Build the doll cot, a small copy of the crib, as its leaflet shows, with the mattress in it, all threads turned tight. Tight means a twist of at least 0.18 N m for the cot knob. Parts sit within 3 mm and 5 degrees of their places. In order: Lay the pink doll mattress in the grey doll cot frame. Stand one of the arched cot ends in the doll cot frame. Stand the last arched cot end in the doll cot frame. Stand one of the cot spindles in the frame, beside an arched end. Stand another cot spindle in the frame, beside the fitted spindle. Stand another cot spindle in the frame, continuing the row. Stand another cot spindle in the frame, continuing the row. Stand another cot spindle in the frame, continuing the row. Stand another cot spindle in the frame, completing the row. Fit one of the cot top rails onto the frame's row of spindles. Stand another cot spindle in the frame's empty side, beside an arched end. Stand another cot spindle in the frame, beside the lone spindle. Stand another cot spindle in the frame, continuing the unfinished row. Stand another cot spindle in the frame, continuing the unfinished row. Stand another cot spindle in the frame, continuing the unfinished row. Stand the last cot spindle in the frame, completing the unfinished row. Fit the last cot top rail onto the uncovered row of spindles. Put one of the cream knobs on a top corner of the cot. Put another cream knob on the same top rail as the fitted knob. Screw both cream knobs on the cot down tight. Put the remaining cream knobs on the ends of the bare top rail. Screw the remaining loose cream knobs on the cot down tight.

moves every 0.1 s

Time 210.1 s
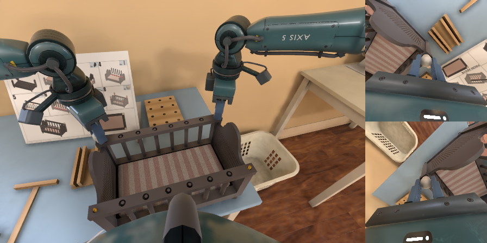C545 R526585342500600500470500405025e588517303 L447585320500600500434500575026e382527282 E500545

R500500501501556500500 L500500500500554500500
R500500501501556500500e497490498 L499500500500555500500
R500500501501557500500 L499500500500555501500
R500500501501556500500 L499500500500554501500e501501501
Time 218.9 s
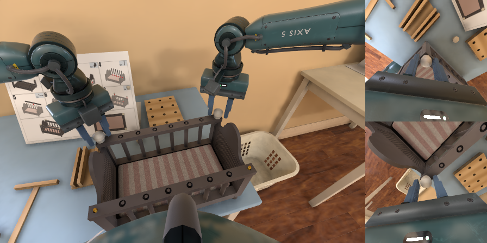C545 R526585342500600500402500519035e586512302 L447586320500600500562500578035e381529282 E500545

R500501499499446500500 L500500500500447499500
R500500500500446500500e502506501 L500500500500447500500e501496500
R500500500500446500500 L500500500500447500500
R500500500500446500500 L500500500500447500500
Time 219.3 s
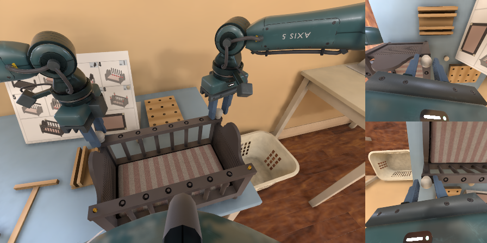C545 R526585342500600500417500444035e588515303 L447586320500600500490500599035e381528282 E500545

R500500500500447500500 L500500500500447500500
R499500500500446500500 L501500500500447500500e500497500
R500500500499446500500 L500500500501447500500
R500500500499446500500 L500499500501447500500
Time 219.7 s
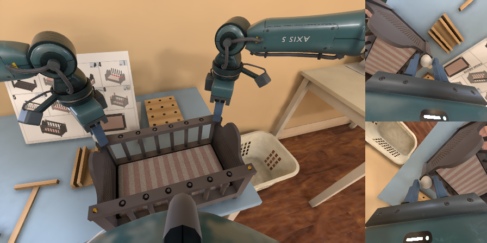C545 R526585342500600500471500404035e589519303 L447586320500600500430500571035e382527282 E500545

R500501500500447500500e501504501 L500500500500448500500e501496500
R500500500500446500500 L500500500500447500500
R500500500500446500500 L500500500500447500500
R500500500500446500500 L500500500500447500500
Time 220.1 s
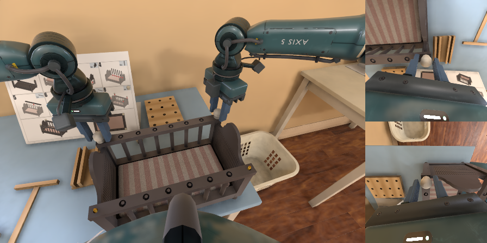C545 R526585342499600500556500417035e589522304 L447586320500600500400500493035e382527282 E500545

R500500500500447500500 L500500500500447500500e501497500
R500500499500446499500 L500500500500447500500
R500500500500447499500e499502501 L500500500500448500500
R499500500499446500500 L500500500501447500500
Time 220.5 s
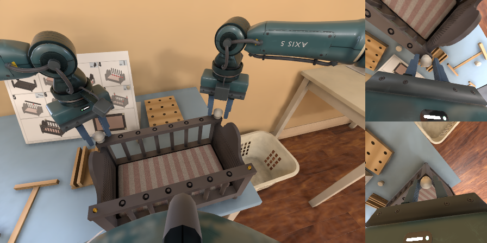C545 R526585342500600500598500481035e590524304 L447586320500600500434500425035e382525282 E500545

R499500500499446500500 L500500500501447500500e502495500
R500501500500446500500 L500500500500447500500
R500500500500450500485 L500500500500451500485
R500500500500469500500 L500500500500470500500
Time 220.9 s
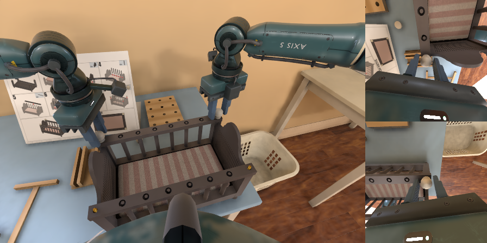C545 R526585342500600500588500547035e590526305 L447585320500600500495500400035e382524282 E500545

R500500500500493500500 L500500500500494500500
R500500499500522500500e500495499 L500500500500521500500
R500500500500544500500 L500500500500542500500
R500500500500555500492 L500500500499553500492e499502500
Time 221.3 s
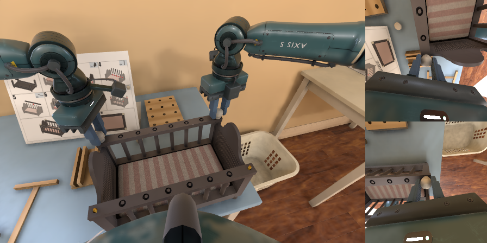C545 R526585342500600500594500535026e590525304 L447586320500600500482500402026e382525282 E500545

R500500500500557500500 L500500500499555500500
R500500500500556500500 L500500500500554500500
R500500500500556500500e499493499 L500500500500554500500e500501500
R499500500501556500500 L500500500500554500500
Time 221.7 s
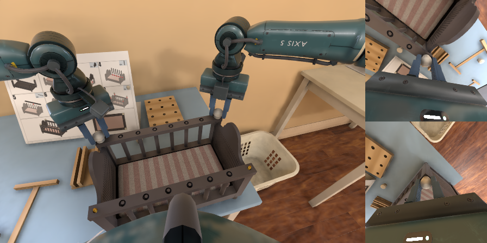C545 R526585342500600499589500455026e590523304 L447586320500600500417500444026e382526282 E500545

R499500500501556500500 L500500500500555500500
R499500500501556500500 L500500500500555501500
R499500500500556501500e499492499 L500500500500555501500e501500500
R499500500501556501500 L500500500499555500500
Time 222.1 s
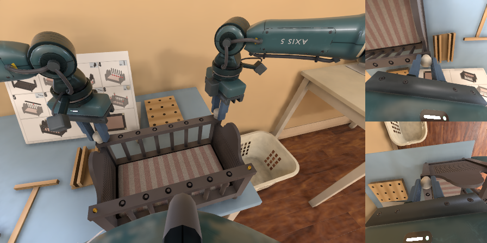C545 R526585342500600499528499404026e589520304 L447586320500600500402500521026e382527282 E500545

R499500500501557500500 L500500500499555500500
R499500500501556500500 L500500500500554500500
R499500501501556500500 L500500500500554500500
R500500501501556500500e497491498 L500500500500554500500e500500501
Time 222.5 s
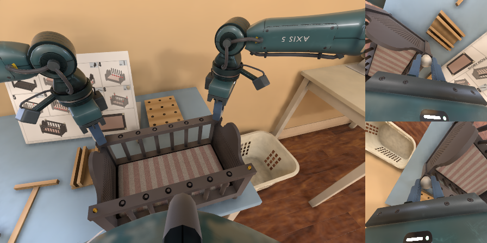C545 R526585342500600500448500414026e588518303 L447586320500600500447500585026e381528282 E500545

R500500501501556500500 L500500500500554500500
R500500501501556500500 L500500500500555500500
R500500501501557500500 L500500500500555500500
R500500501501557500500e496490498 L500500500500555501500e500500500
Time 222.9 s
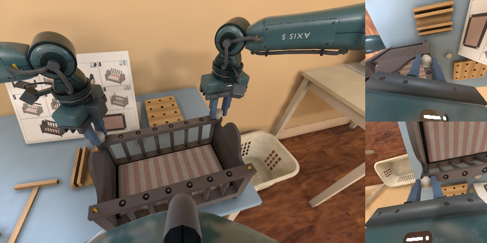C545 R526585342500600500402500480026e587515303 L447586320500600500523500597026e381529282 E500545

R500500501501556500500 L500500500500554501500
R501500502501556500500 L500500500500554500500
R501500502501556500500 L500500500499554500500
R501500501501556500500e493488498 L500501500499555500500e500500500
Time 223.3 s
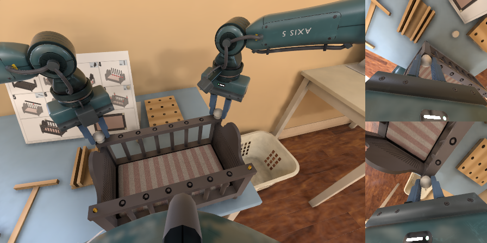C545 R526585342500600500418500558026e586511302 L447586320500600500585500552025e381530282 E500545

R500500499500556500500 L500501500500555500504
R500500500500557500504 L500501500500555500500
R500500501500553500500 L500501500500551501500
R500500501500535500500 L500500500500534501500
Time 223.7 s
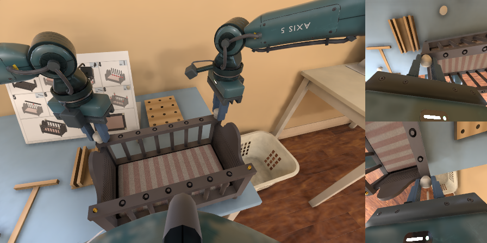C545 R526585342500600500475500597026e583506301 L447586320500600500599500486026e381531283 E500545

L500500500
hold
hold
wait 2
R499500501501506500500 L500500500500506500500
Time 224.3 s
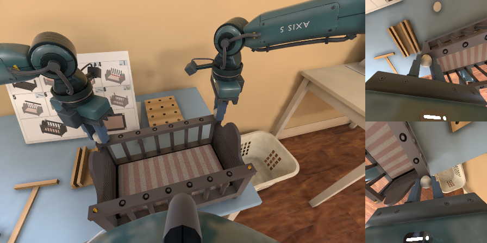C545 R526585342501600499495501600025e583506301 L447586320500600500594500467025e381531283 E500545

R499500501501510500500 L500500500500510500500
hold
R500500501500503501500 L500500500500503500500
hold
